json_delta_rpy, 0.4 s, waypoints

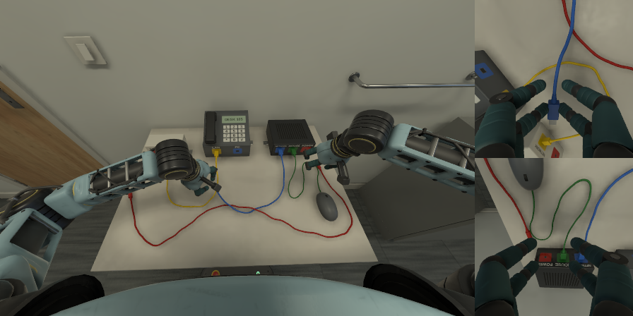R 425 -280 140, 34 -4 -94, 1 100 -4, 44, tips 19 -30 131, 19 30 131, -19 30 131, -19 -30 131. L 391 100 97, 30 -10 -95, -78 55 -31, 20, tips 19 18 131, 19 -18 131, -19 -13 130, -19 12 131. Base. Head -2 53. Camera 127 -3 571, 60 -2 -80, -3 -100 0

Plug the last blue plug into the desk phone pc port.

{"right": {"position": {"x": 0.3, "y": 0.2, "z": 0.0}, "rotation": {"roll": 0.1, "pitch": 0.1, "yaw": 0.0}, "thumb": {"thumb_x": 0.0, "thumb_y": 0.2, "thumb_z": 0.0}, "index": {"index_x": 0.0, "index_y": -0.6, "index_z": -0.1}, "middle": {"middle_x": 0.0, "middle_y": 0.9, "middle_z": 0.1}, "ring": {"ring_x": 0.0, "ring_y": -0.4, "ring_z": 0.1}}, "left": {"position": {"x": 27.9, "y": -70.9, "z": -10.0}, "rotation": {"roll": 6.7, "pitch": -2.9, "yaw": -30.9}, "thumb": {"thumb_x": 0.0, "thumb_y": 0.2, "thumb_z": 0.1}, "index": {"index_x": 0.0, "index_y": -0.3, "index_z": 0.1}, "middle": {"middle_x": 0.0, "middle_y": 48.9, "middle_z": -49.7}, "ring": {"ring_x": 0.0, "ring_y": -49.3, "ring_z": -52.7}}, "base": {"forward": -0.3, "left": -0.1, "turn_left": 0.0}, "head": {"pan": -0.1, "tilt": -0.1}}
